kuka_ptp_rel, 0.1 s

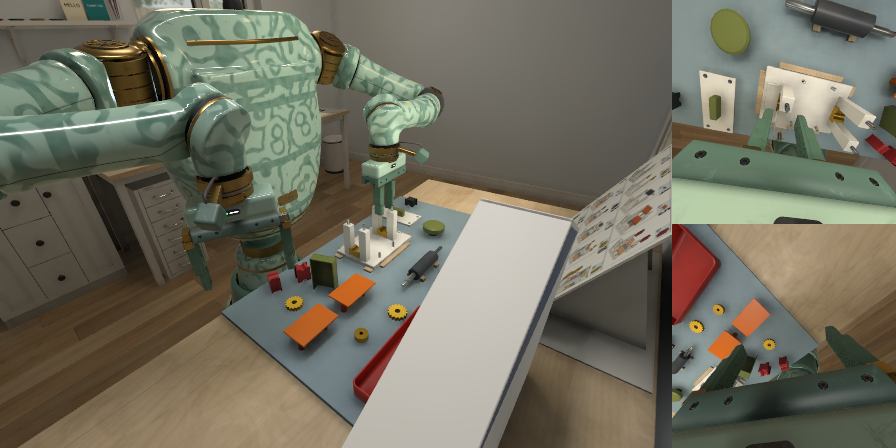R joints 84 63 -86 135 114 -107 135, 350 -241 171, 1 1 -100, -50 -87 -1, 110. L joints 62 44 -78 134 103 -120 126, 321 154 105, 1 0 -100, 0 -100 0, 31. Torso joints 327. Base. Camera 712 -423 450, -61 63 -49, 74 67 -7

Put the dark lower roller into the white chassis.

R: PTP_REL {A1 0.32, A2 0.03, A3 0.07, A4 0.08, A5 0.39, A6 -0.19, A7 0.12}
L: PTP_REL {A1 1.60, A2 -0.81, A3 1.12, A4 -0.71, A5 2.90, A6 -1.36, A7 -3.51}
L: GRIP(34.5)
SET_torso({t1 -1.7})
